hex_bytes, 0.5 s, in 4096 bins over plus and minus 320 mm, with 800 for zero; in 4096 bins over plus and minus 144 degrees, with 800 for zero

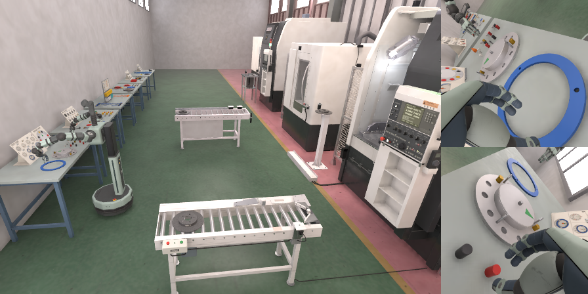R -2021 1350 3241, 0 100 -1, -10 -1 -100, 28, tips 12 19 105, 20 60 105, 5 59 106, -8 34 55. L -1944 1338 2535, 1 100 1, 12 1 -99, 41, tips 13 -12 104, 20 -66 105, 5 -67 105, -8 -34 56. Base. Camera 2307, 1 41 91, 100 -1 0

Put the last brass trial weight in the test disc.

6C85BF8627FD80190FA748008008008008008008008008008008008007FF7FD7FF8008008007BA800800800800800800800800800800800800800800800
